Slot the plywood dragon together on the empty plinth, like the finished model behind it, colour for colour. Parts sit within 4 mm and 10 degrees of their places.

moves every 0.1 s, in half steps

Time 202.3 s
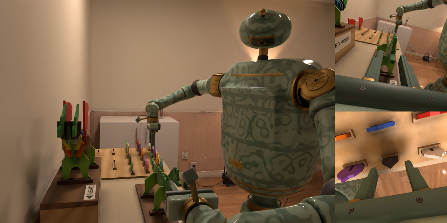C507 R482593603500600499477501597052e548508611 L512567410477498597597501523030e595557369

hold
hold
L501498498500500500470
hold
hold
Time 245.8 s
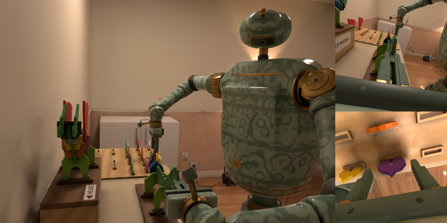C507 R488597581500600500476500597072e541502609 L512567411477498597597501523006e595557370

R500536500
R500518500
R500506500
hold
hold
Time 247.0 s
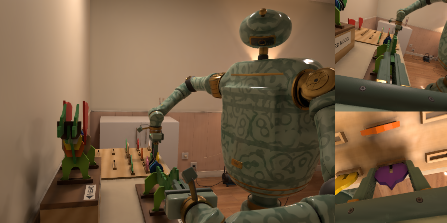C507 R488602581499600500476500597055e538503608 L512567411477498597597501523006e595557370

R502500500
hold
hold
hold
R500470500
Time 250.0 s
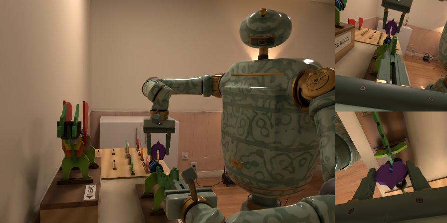C507 R497568467500600500401500483055e487508542 L512567411477498597597501523006e595557370

R516526447500478500500
R506518482498492500500
R500510502
hold
hold
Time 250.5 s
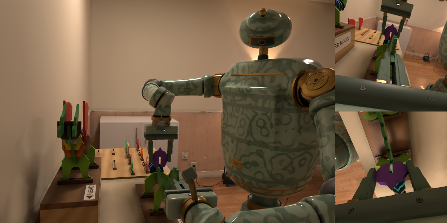C507 R499571463500600499403500477055e486510534 L512567411477498597597501523006e595557370

R500500500
hold
R500502500500498500500
R501508498502498500500
R502520500
R502528500
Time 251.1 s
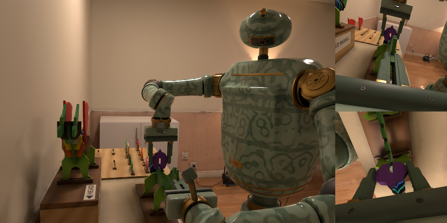C507 R499573462500600500403500476055e486511533 L512567411477498597597501523006e595557370

R502524501
R502518501
R500514502
R498514500
R498522500
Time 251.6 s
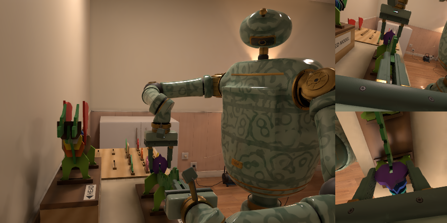C507 R499577462500600500403500476055e487513533 L512567411477498597597501523006e595557370

R500530500
R500530502
R500530502
R500530502
R500530502
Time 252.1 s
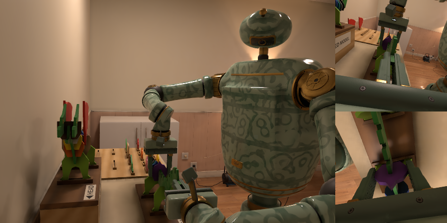C507 R499584462500600500403500476055e487517533 L512567411477498597597501523006e595557370

R500520502
R500510502
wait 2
R500504502
R500502502500500500515
R500500502
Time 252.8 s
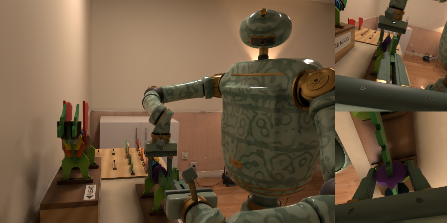C507 R499586462500600500403500476069e488518533 L512567411477498597597501523006e595557370

hold
hold
hold
hold
R500460500
R499424502500502500500
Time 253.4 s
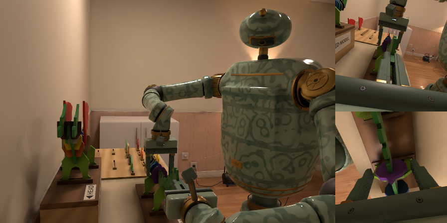C507 R499581462500600500403500476070e487517533 L512567411477498597597501523006e595557370

R490420517500512500500
R481438533500524500500
R474460547500532500500
R471476552500534500504
R474492554502536500500
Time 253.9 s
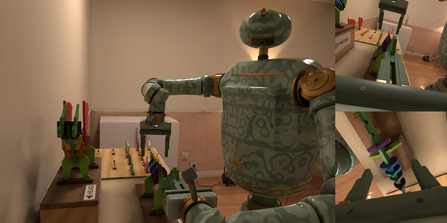C507 R493569473500600499400500500074e487509544 L512567411477498597597501523006e595557370

R476498553502536500500
R478500555500536500500
R478500555500536500500
R480502556500536500500
R480504556500536502500
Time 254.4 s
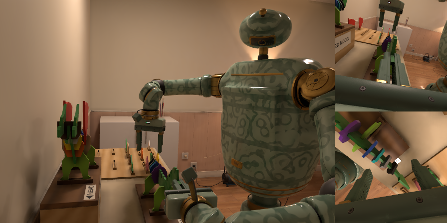C507 R487569487500600499406500533074e490509558 L512567411477498597597501523006e595557370

R482504556500536502500
R486504555502536500500
R487504557502536500500
R489504558500536500500
R491504558500536500500
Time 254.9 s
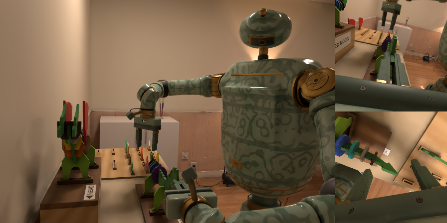C507 R483570502500600499422500562074e496510572 L512567411477498597597501523006e595557370

R491504558500536500500
R491504558500536500500
R493504559500536500500
R495504559500536502500
R497508558500536502500
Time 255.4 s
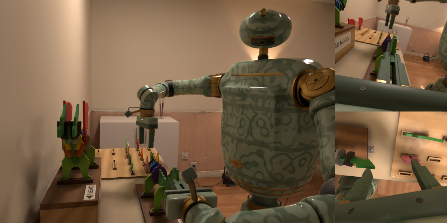C507 R481572517499600499447500585074e505510585 L512567411477498597597501523006e595557370

R500522560500536500500
R502542559500536500500
R504564559500536500500
R503574555500532500500
R502554536500520500500
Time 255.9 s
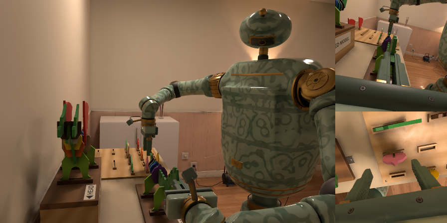C507 R482586532499600499475500597074e514511594 L512567411477498597597501523006e595557370

R501524514
hold
R502500500
R502500500
hold
R500504500
